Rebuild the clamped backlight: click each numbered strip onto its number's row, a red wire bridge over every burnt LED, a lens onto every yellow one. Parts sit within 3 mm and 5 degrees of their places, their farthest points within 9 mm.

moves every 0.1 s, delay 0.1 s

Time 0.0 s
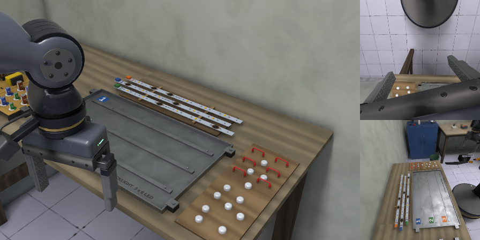C533 R459605355500600499406500534110e398504316

hold
B503501498
B511503494
B522505489
B532507484
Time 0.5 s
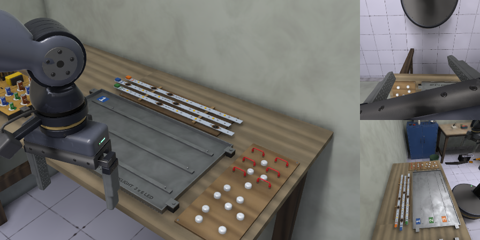C533 R460605357500600499406500535110e398504317

B541509478
B550511473
B556512470
B560513469
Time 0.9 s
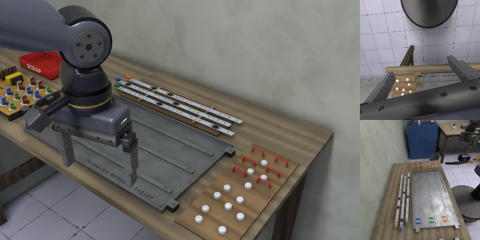C533 R467605371500600499409500541110e402504334

B564514467
B564514466
B564513466
B561513467
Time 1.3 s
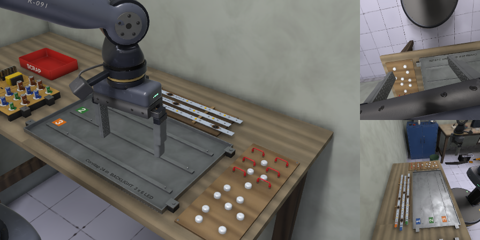C533 R479605391500600499414500550110e410504360

B557512470
B551511473
B543510477
B534508482
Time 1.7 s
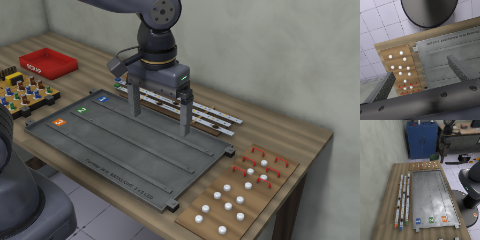C533 R489605405499600499418500557110e419504383

B523505488
B513503493
hold
hold
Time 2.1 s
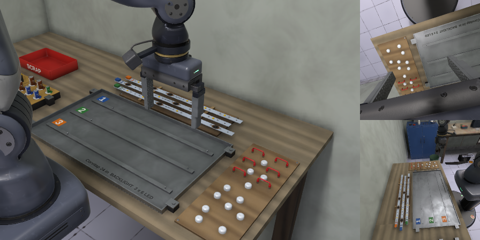C533 R495605412499600499420500561110e424504393

hold
hold
hold
R500502504500500500460
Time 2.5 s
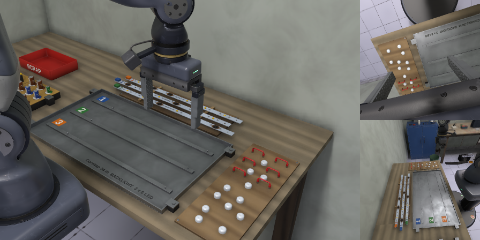C533 R495605412500600499420500561110e424504393

R499504509500499500460
R499507517500495500460
R498511525500490500460
R498514533500486500460
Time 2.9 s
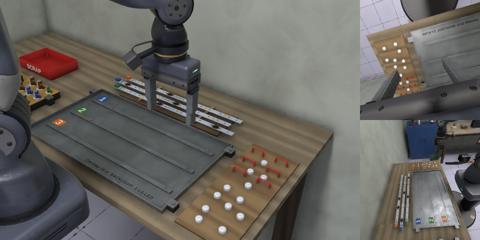C533 R495607416500600499419500558088e426504394

R497517539500484500460
R498518541501483500460
R497518541501482500462
R497517540501483500500
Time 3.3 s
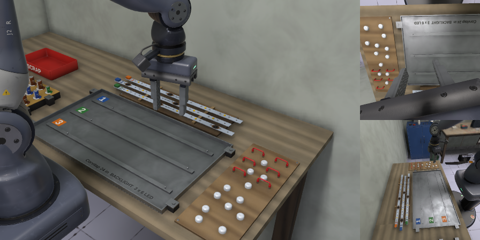C533 R494615434500600499406500534048e434505400

R498517540500483500500
R498517540500483500500
R497517541501483500500
R497517540501483500500
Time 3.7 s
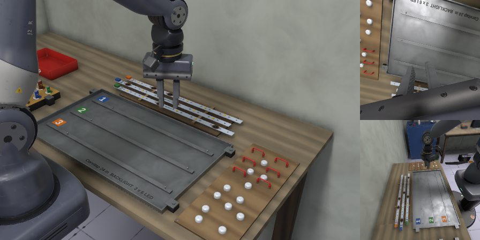C533 R493623452500600498400500509023e442509410

R497518540501482500500
R498517540501483500500
R498517541501483500500
R497517540501483500500
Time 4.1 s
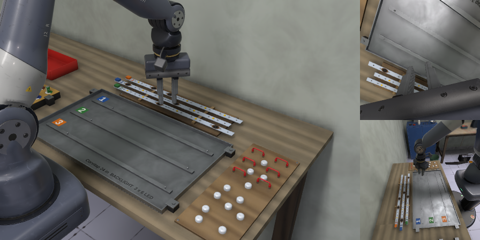C533 R492631470500600499402500482023e448515423

R497517540501483500500
R497517540500483500500
R497517540500482500500
R498517540501483500500
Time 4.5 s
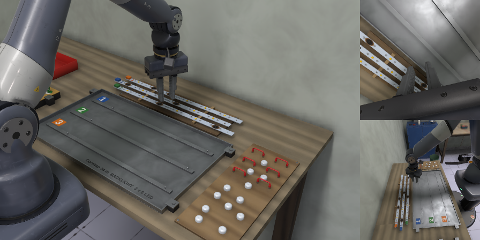C533 R491638486500600499408499460023e452523436

R498517540501483500500
R497517540501483500500
R497517539501483500500
R498516536501484500500
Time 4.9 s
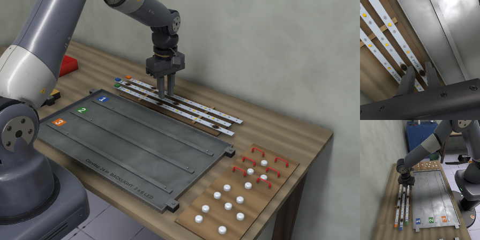C533 R490646504500600499422499437023e454534448

R498514532501486500500
R498511523501490500500
R499507513501494499500
R500503505501497499500
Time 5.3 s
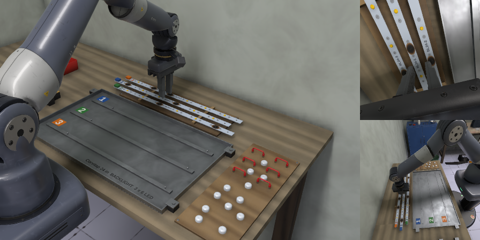C533 R489653519500600499437499422023e455545458

hold
hold
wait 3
R500498498
hold
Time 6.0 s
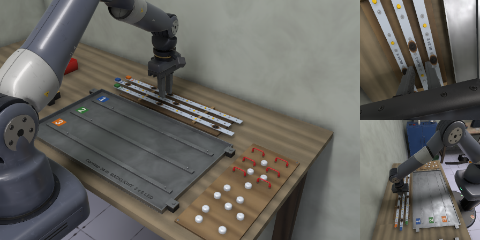C533 R489653520500600500439500421023e454546458

hold
hold
R502502500
R504504501500500501500
R503507500
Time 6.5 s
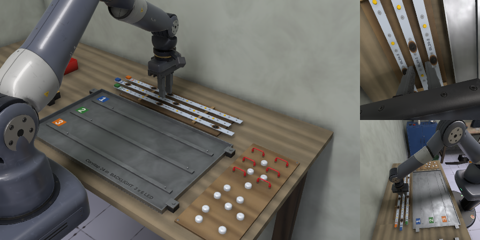C533 R489653520500600500439500421023e455546458

R501509499
R500510499
R500509499
R500506499
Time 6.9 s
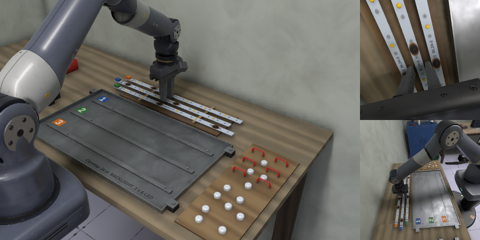C533 R490657520499600500439500421023e456549460

R500503499
hold
hold
R500499499500500500476
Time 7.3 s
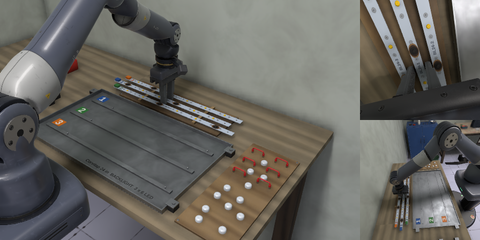C533 R490659520499600500439500421023e456550460

hold
hold
hold
hold
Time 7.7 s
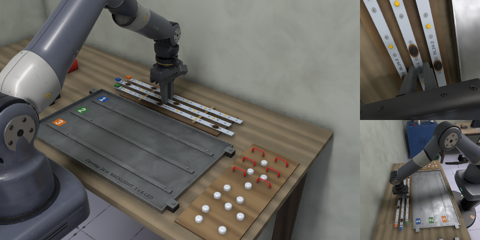C533 R490659520499600500439500421016e456550460

R499495499
R499490497
R496485490
R492483481
R486486468
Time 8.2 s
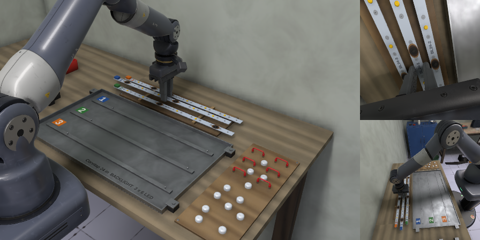C533 R490656519500600500439500421016e455547459

R481493458
R478497454
R478500453
R481504458
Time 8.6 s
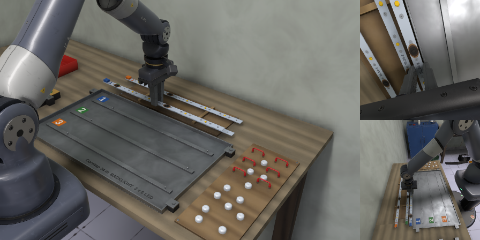C533 R482652503500600500439500421016e451534450

R485508467499500500500
R491511480
R496511490
R499507496
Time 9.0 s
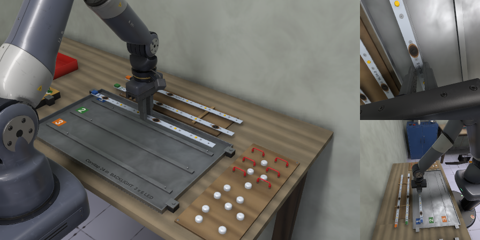C533 R475656488500600500439500421016e449529445

hold
hold
hold
R500500500
R499502501
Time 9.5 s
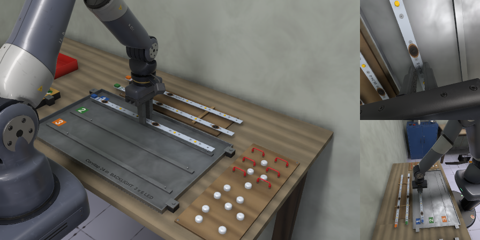C533 R475658488500600499439499421016e450529446

R499503501
R500504500
R500504499
R500504499
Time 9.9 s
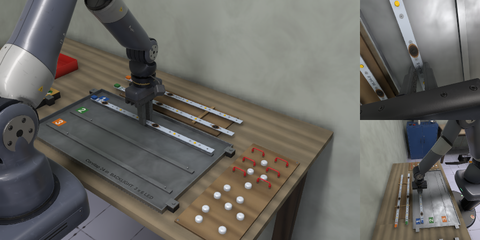C533 R475659488500600499439499421016e450530447

R500503499
R500502499
hold
hold
R500499499
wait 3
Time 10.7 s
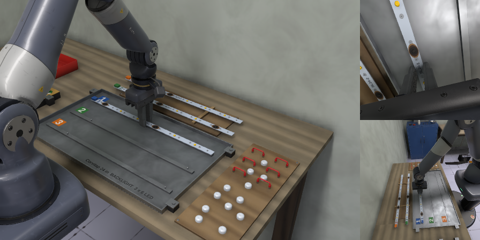C533 R475660488500600500439499421016e450531447

R500500499500500500510
R500500499500500500507
hold
hold
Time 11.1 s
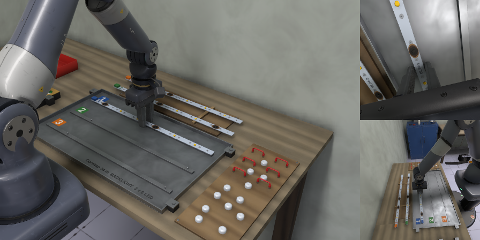C533 R475661488499600500439499421023e450531447

R500497499
R500493499
R499492499
R499494499
R500498499
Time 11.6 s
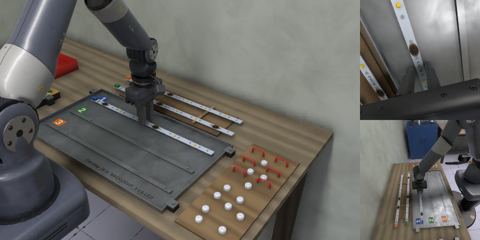C533 R475659488500600499439499421023e450530446

hold
R500500499501500500477
hold
R500499499
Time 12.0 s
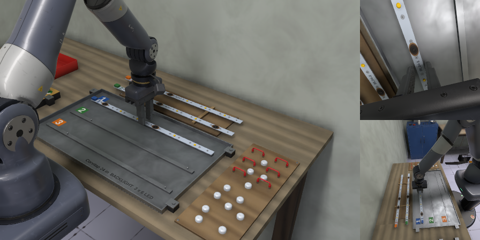C533 R475658488500600500439500421020e450530446

hold
hold
hold
R500501499
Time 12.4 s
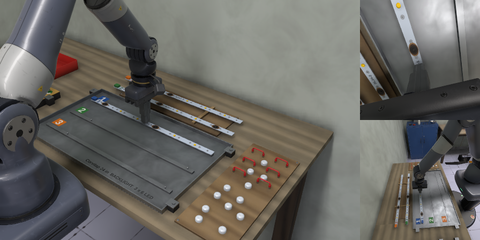C533 R475658488500600500439500421000e450530446

R500503499
R500506499
R500508499
R500509499
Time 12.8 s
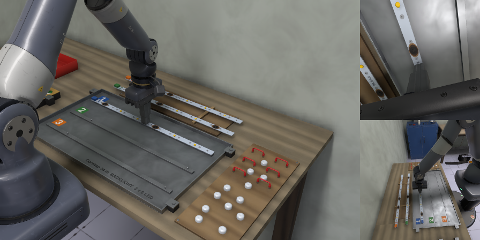C533 R475659488500600500439500421000e450530447

R500512499
R500513499
hold
hold
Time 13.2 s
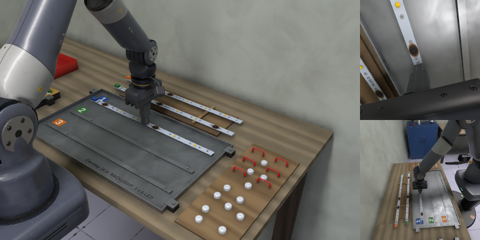C533 R475660488500600500439500421000e450531447

R500508499
R500502500
R502491502
R505480506500500500528
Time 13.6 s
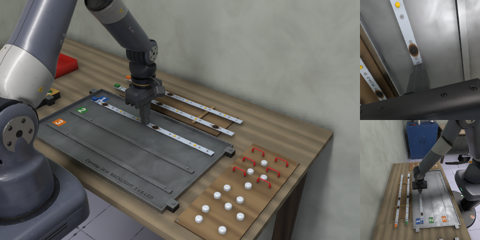C533 R475659488500600500439500421000e450531447

R510479513
R516487520
R519494524
R520497524
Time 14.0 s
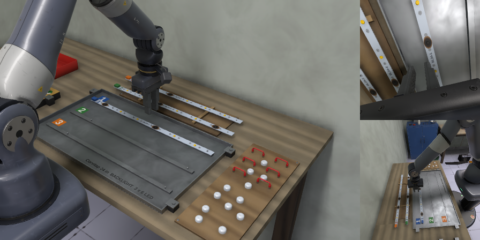C533 R480653495500600500439500421025e450530446

R521499526
R521501526
R516502520
R510502512
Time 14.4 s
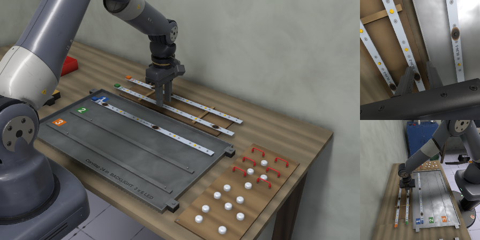C533 R489653506499600500439499421028e454537451

R504501505
R501500501
hold
hold
hold
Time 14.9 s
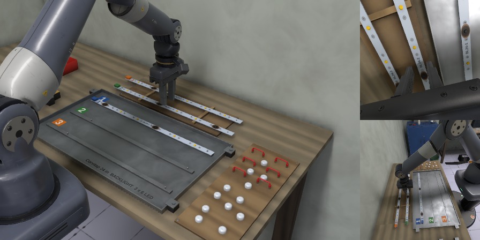C533 R491653509500600500439500421028e456540453

hold
R499504499
R500510499
R500512499
R500510499
R500507499
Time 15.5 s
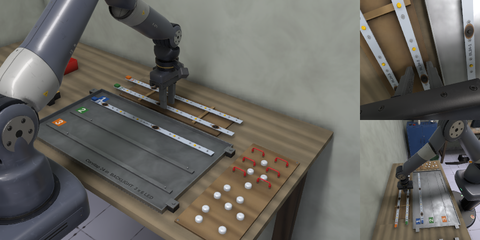C533 R491657509500600500439499421028e457542454

R500504498
R500501499
hold
R499499499500500499472
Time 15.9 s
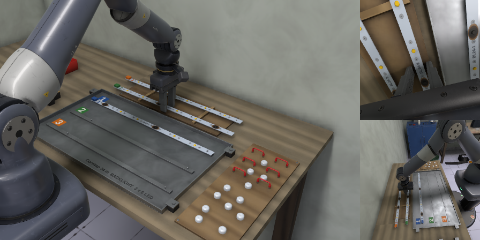C533 R491659509500600500439500421028e457544455

hold
R500499499
hold
R500499499
